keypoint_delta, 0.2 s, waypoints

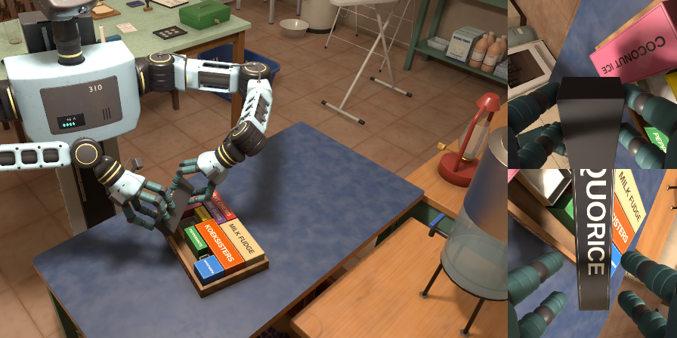R -184 773 786, 70 70 -13, 69 -71 -15, 43, tips 18 -30 131, 19 30 131, -19 30 131, -19 -30 131. L -139 784 893, -72 69 -10, 69 71 -14, 40, tips 19 27 131, 19 -29 131, -19 -29 131, -19 27 131. Base. Camera 913, 3 62 78, 100 -5 0

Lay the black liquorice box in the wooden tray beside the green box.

R505506500498503500504496498t500500500i500500501m500500500r500500501 L499500501490489501511510497t500488497i500519495m500520495r500480494 B500500500
